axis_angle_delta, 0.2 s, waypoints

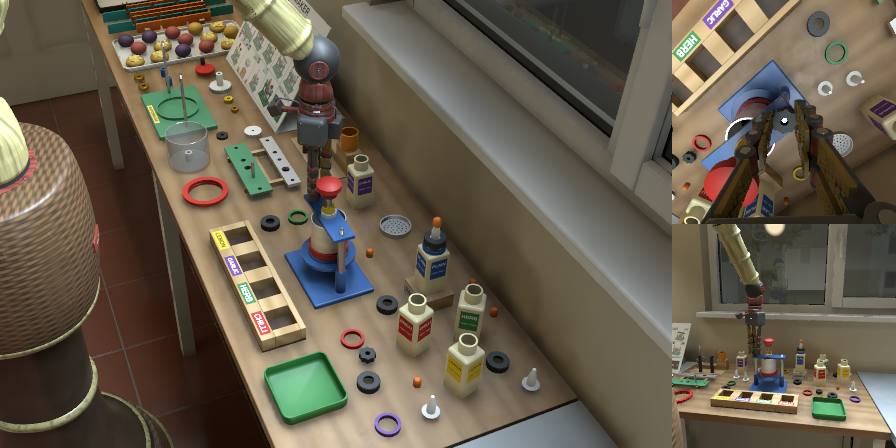R 644 -6 1033, -1 0 -100, 35 94 0, 25. Base. Camera 516 -1274 2001, 10 76 -64, 99 -12 1

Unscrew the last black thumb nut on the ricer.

position: 0.0 0.1 0.0; rotation: -0.01 0.02 1.00 3.0; gripper: 4.0
base: 0.0 0.0 0.0
